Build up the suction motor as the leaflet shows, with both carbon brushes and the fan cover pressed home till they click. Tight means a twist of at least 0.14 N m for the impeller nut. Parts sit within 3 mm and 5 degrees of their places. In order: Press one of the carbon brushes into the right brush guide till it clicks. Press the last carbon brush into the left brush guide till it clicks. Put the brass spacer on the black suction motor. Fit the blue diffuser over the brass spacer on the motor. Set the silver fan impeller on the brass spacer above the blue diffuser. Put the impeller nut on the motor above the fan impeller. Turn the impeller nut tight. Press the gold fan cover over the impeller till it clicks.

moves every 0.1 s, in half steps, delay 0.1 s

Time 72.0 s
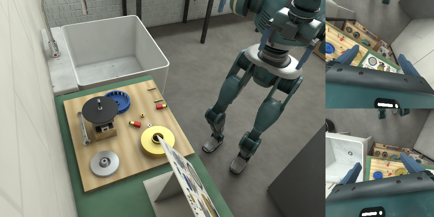C548 R551612484500600500572500431110e547571558 L593610400500600500572499430110e668568407

hold
B503500500
B512500501
B524501502
B536502503
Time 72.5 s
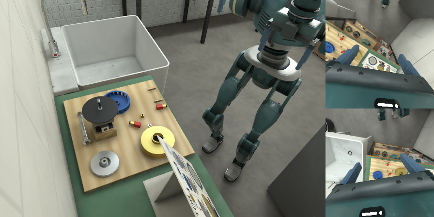C548 R550612482500600500572500431110e546571556 L592609398500600499572499430110e666568405

B546502503
B554502504
B561502504
B566503505
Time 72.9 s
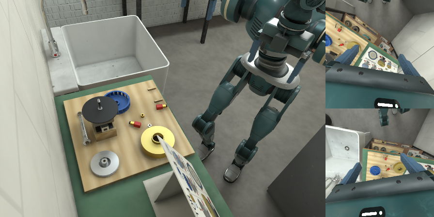C548 R536612466500600500573500432110e533571542 L579609383500600499572499431110e655568392

B567503505
B567503505
B565503505
B560503504
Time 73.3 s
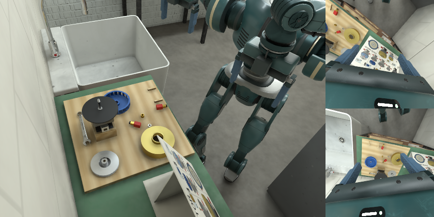C548 R516612440500600500574500433110e509571513 L560610357500600500573499432110e634568366

B553502504
B545502503
B535501503
B523501502
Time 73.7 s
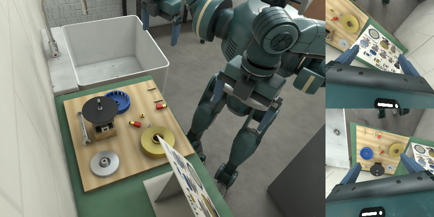C548 R504613425500600500575500433110e498571500 L549610343500600500574499433110e625568354

B511500501
hold
hold
hold
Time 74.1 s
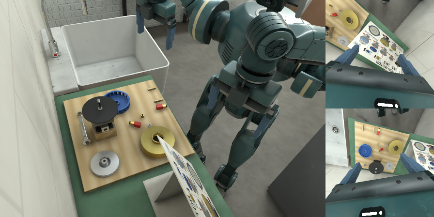C548 R501612422500600500575500434110e494571495 L547610339500600500574499433110e621568349

hold
hold
E488503
E462509
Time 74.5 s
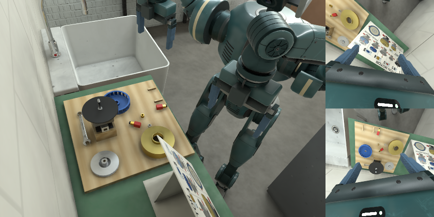C548 R501612422500600500575500434110e494571495 L547610339500600500574499433110e621568349

E428517
E400523
E389526
E397524
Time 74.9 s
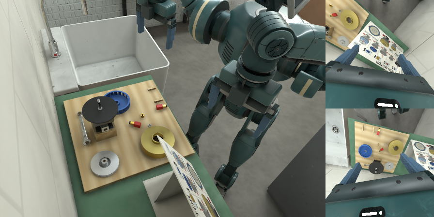C548 R501612422500600500575500434110e494571495 L547610339500600500574499433110e621568349

E424518
hold
hold
hold
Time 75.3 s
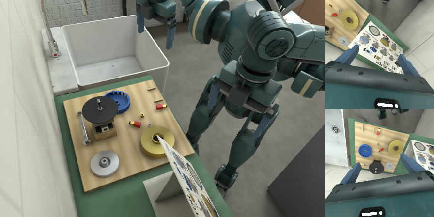C548 R501612422500600500575500434110e494571495 L547610339500600500574499433110e621568349

hold
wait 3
Re508492502
Re523478506
Re535468506
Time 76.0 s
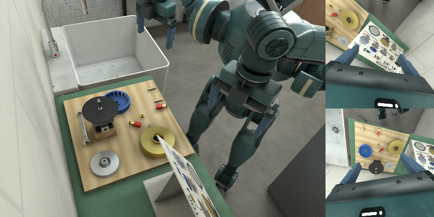C548 R501612422500600500575500434110e495570495 L547610339500600500574499433110e621568349

Re540464505
Re542464504
Re545464502
R496504507500496500460
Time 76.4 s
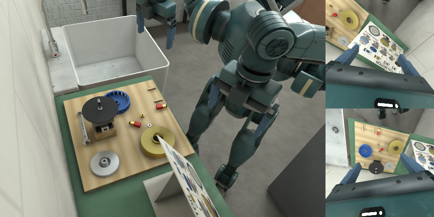C548 R501612422500600500575500433110e503563496 L547610339500600500574499433110e621568349

R490516524500486500460
R481534547500474500460
R471550571500462500460
R465558586500454500460
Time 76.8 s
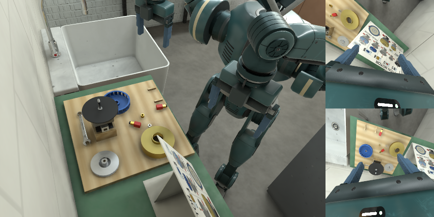C548 R500616427500600500581500441089e503564501 L547610339500600500574500433110e621568349

R461564594500448500460
R460566597502446500463
R460566597502448500500
R468556581502456500500
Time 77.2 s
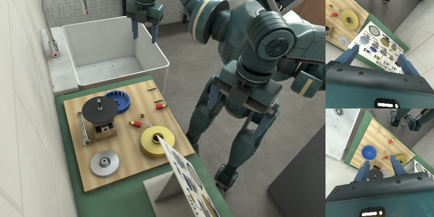C548 R492629446500600500597500474053e495585520 L547610339500600500574500433110e621568349

R482536549502472500500
R490518524502486500500
R494508515502494500500
R495508513502494500500
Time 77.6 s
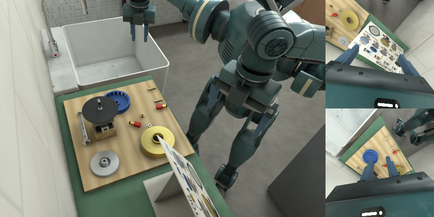C548 R488637457500600499600500497034e491608528 L547610339500600500574500433110e621568349

R494510515502492500500
R495508511502492500500e503510505
R496508509501492502500e515488516
R495508513500494502500e525474523
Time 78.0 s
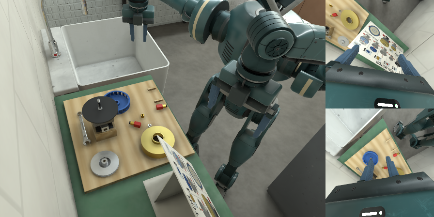C548 R486639460500600501600500503034e492612529 L547610339500600500574499433110e621568349

R494510517500494500500e525482524
R494510517500494498500e523486524
R494510515500494500500e522486520
R495508513500494500500
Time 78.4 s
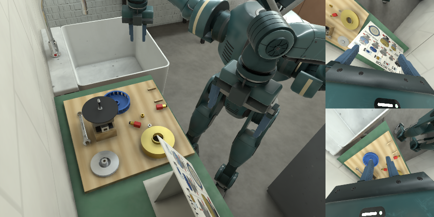C548 R485641463500600500600500507034e496610533 L547610340500600500574499433110e621568349

R495508513500492500500
R491512519500490500500e534466521
R481532545500476500500e571444540
R472550574500460500500e591446549
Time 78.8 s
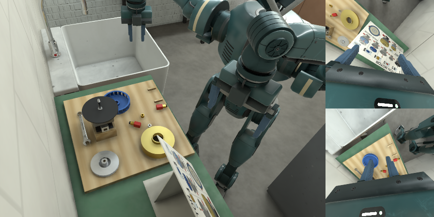C548 R484643466500600500599500513034e501605537 L547610339500600500574499433110e621568349

R471560579498448501500
R477564562496444499500
R494568523497442497500
R512566486495440497500
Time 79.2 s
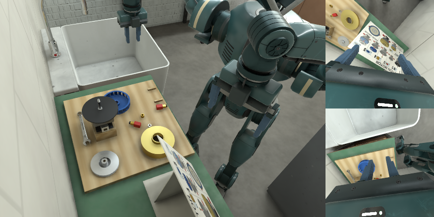C548 R479655480501600499589500545034e517598545 L547609340500600500574500433110e621568349

R530564445492438492500
R542560418490438489500
R549562405491438487500
R552560403491438486500
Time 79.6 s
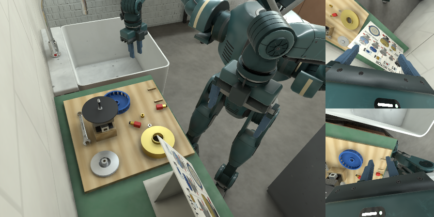C548 R486670468509599494556500583034e504607540 L547610339500600500574499433110e621568349

R551560405494440484500
R551558405494440482500
R550558409496442483500
R550556413497444485500
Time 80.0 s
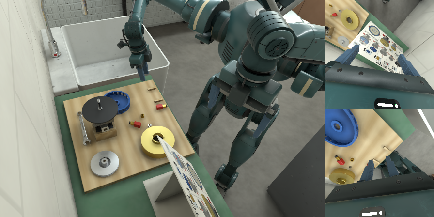C548 R495681451522598496520500598034e490622528 L547610339500600499574499433110e621568349

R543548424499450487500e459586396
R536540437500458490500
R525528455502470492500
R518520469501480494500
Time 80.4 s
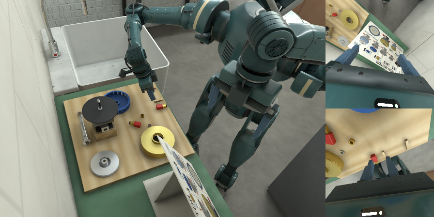C548 R504691435531595505484500599034e480641507 L547610339500600500574499433110e621568349

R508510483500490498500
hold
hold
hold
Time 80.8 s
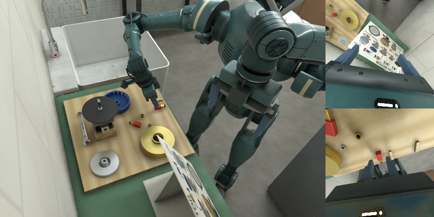C548 R506694430533594509474500597034e479645500 L547610339500600500574499433110e621568349

hold
R482500498
R462500497499502498500
R446500495
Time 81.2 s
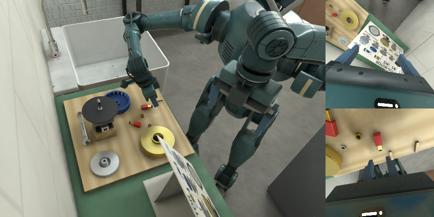C548 R505694430532594509474500597034e479645500 L547610339500600500574499433110e621568349

R442502494
R456510494500502500500
R472518497
R491530502
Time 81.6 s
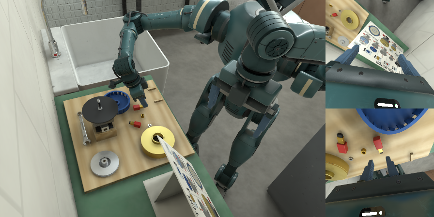C548 R494695429534594508475501597034e479645500 L547610339500600500574499433110e621568349

R505536503
R512534503
R512526503
R506516501
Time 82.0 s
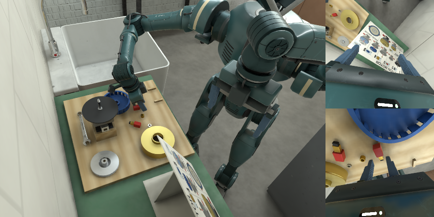C548 R494701429534594508476501597034e479646500 L547610339500600500574499433110e621568349

hold
R500500500
hold
R498498500
R494486499
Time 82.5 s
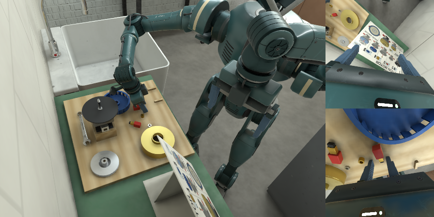C548 R495703430534594508476501597034e480647501 L547610339500600500574499433110e621568349

R491474496
R488464497
R486462497
R488466497
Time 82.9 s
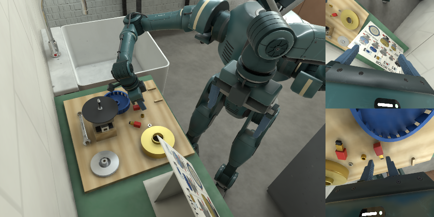C548 R493698429534594508476501597034e479646500 L547610339500600500574499433110e621568349

R493476496
R497488497
hold
R500500500
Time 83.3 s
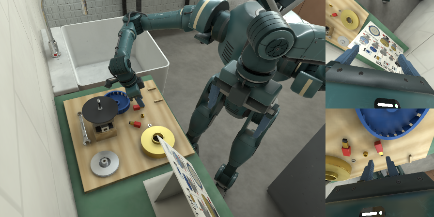C548 R491693429534594508476501597034e479644499 L547610339500600500574499433110e621568349

hold
R498500501502504500500
R481500502501516502500
R465502500500530502500
R461508501500536500500
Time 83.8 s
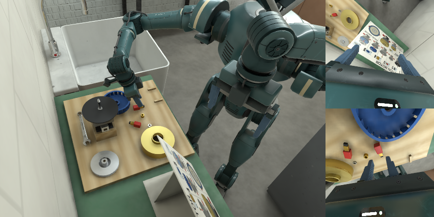C548 R489693429533594506483500599034e479644500 L547610339500600500574499433110e621568349

R467516502500534500500
R485528501500522500500
R504540499
R513540499
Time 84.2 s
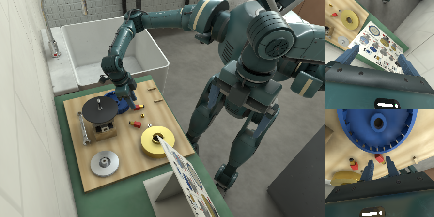C548 R484698429534594499503500600034e479644503 L547610339500600500574499433110e621568349

R510532500
R506518499500500502500
hold
hold
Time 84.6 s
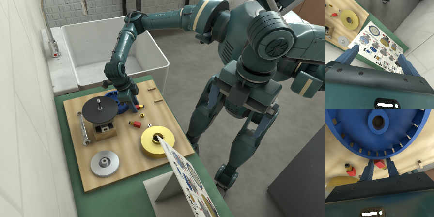C548 R486703429534594499503500600034e480646503 L547610339500600500574499433110e621568349

hold
R500500500500500500466
hold
hold
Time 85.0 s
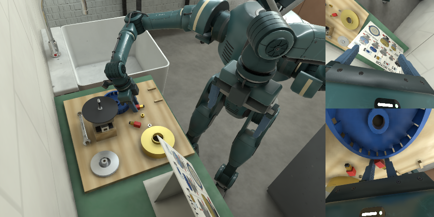C548 R486703429534594499503500600024e480646503 L547610339500600500574499433110e621568349

hold
hold
hold
R500490500
R500470500
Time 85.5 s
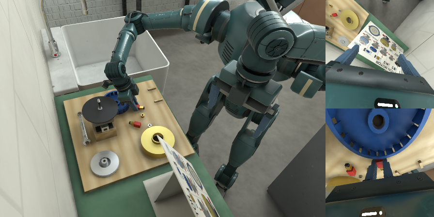C548 R486703429534594499503500600017e480646503 L547610339500600500574499433110e621568349

R500446500
R500432500
R490432498500508500500e493474502
R473446493500524498500
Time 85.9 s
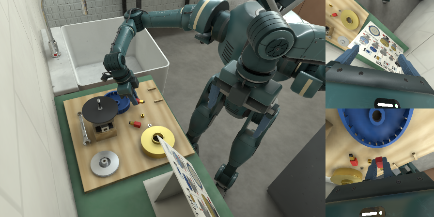C548 R485692429533594499504500600017e479643504 L547610339500600500574499433110e621568349

R451466488500542498500
R430486483500560500500
R414498481500572500500
R404504479500578500500
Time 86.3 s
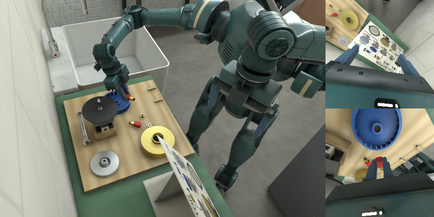C548 R474686426532594488538499593017e479640504 L547610339500600500574499433110e621568349

R408508480500576502500
R416510482500570502500
R428510483500560502500
R441510482500550502500
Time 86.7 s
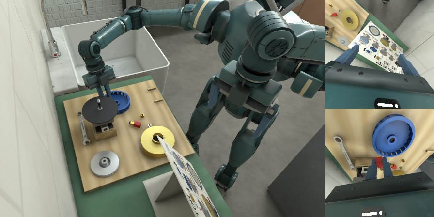C548 R453687422520594472583499556017e478640503 L547610339500600500574499433110e621568349

R459510482500536502500
R479510483500522502500
R494508484500510500500
hold
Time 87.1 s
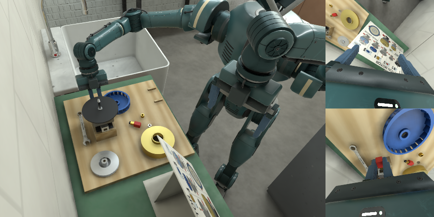C548 R448689418514594469591500541017e478641501 L547610339500600500574499433110e621568349

hold
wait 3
R502500500
R501500502
hold
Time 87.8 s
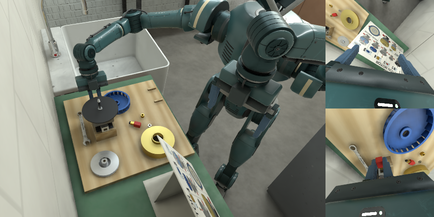C548 R448689418514594469592500540017e478642500 L547610339500600500574499433110e621568349

hold
hold
R500500498
R499500494
R500498490
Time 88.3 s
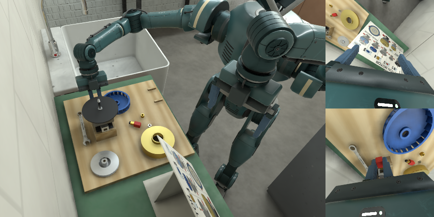C548 R448689418514594469592500540017e478642500 L547610339500600500574499433110e621568349

R501498488500500502500
R503500488
R505500489
R504500491
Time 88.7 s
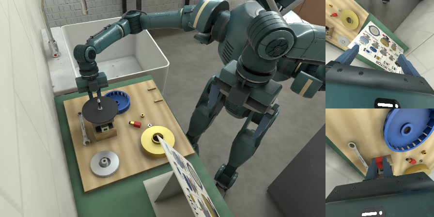C548 R448689415513594469592500540017e478642499 L547610339500600500574499433110e621568349

R502500490
R502500490
R505500489e498494493
R505500489
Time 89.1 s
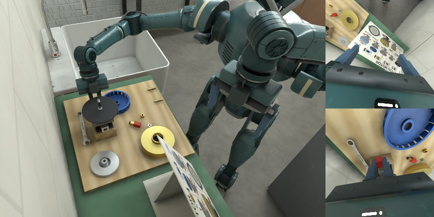C548 R449689413513594469592500540017e477643497 L547610339500600500574499433110e621568349

R505500489
R505500489
R504500491
R504500491
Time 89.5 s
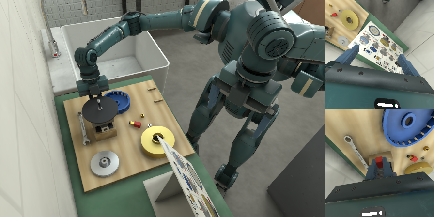C548 R450689411513594469592500540017e477642495 L547610339500600500574499433110e621568349

R504500491
R507502489
R507502487
R508502483
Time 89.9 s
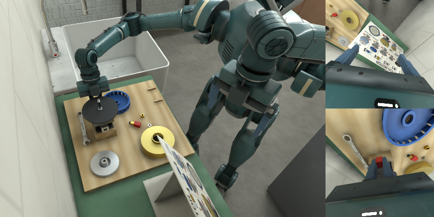C548 R450689410513594469592500540017e477643494 L547609340500600499574499433110e621568349

R509502481
R511504478
R512504476
R500500498500500500500
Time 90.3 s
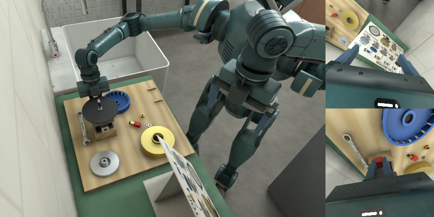C548 R450689410513594470592500540017e477643494 L547609340500600499574499433110e621568349

R502500499498500500500
hold
hold
hold
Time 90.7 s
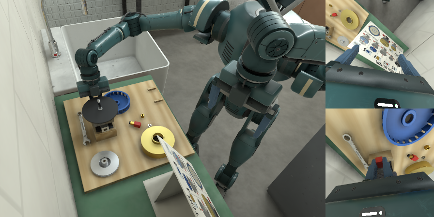C548 R450689410513594469592501540017e477643494 L547610339500600500574499433110e621568349

hold
R500500500
hold
hold
hold
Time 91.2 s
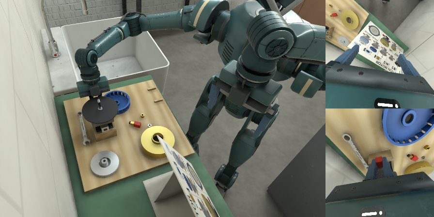C548 R450689410513594469592501540017e477643495 L547610339500600500574499433110e621568349

R500500500502500500517
hold
hold
hold
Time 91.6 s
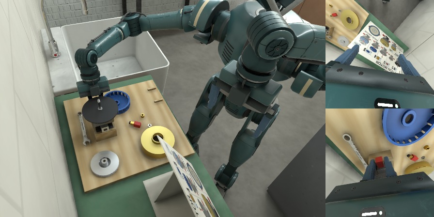C548 R450689410513594469592500540030e477643494 L547610339500600500574499433110e621568349

hold
R498490510498500500500
R492476523
R486460534
